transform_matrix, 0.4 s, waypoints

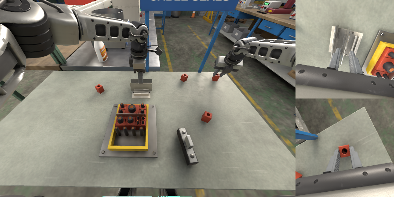R 642 -424 45, 36 -10 -93, -28 -96 0, 26. L 541 35 89, 0 0 -100, -100 1 0, 23. Base. Head 0 49. Camera 118 0 419, 66 0 -75, 0 -100 0
right matrix: 0.890 -0.279 0.359 0.642 -0.260 -0.960 -0.101 -0.424 0.373 -0.003 -0.928 0.045; gripper: 0.026
left matrix: -0.010 -1.000 0.002 0.541 -1.000 0.010 -0.001 0.035 0.001 -0.002 -1.000 0.089; gripper: 0.023
base: 0.000 0.000 0.000
head: 0.001 0.850

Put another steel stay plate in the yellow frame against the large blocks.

right matrix: 0.890 -0.279 0.360 0.642 -0.260 -0.960 -0.101 -0.424 0.373 -0.004 -0.928 0.045; gripper: 0.019
left matrix: -0.010 -1.000 0.003 0.541 -1.000 0.010 -0.002 0.036 0.002 -0.003 -1.000 0.065
